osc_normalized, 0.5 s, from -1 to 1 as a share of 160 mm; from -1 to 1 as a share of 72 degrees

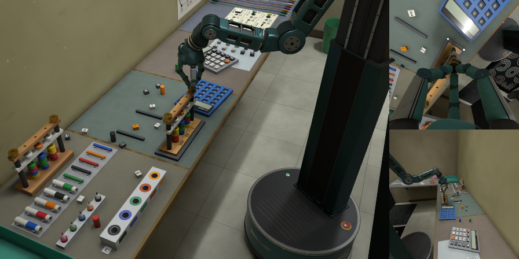R 455 -278 194, -1 1 -100, -59 81 1, 9, tips 0 -12 152, 11 6 153, -12 7 153. Base. Camera 1135 788 1008, -42 -65 -63, -84 54 0

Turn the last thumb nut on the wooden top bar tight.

[0.002, 0.001, -0.044, 0.001, 0.002, -0.522, 0.88, 0.000, 0.000, 0.000, 0.000, 0.000, 0.000, 0.006, 0.004, -0.004, 0.000, 0.000, 0.000]
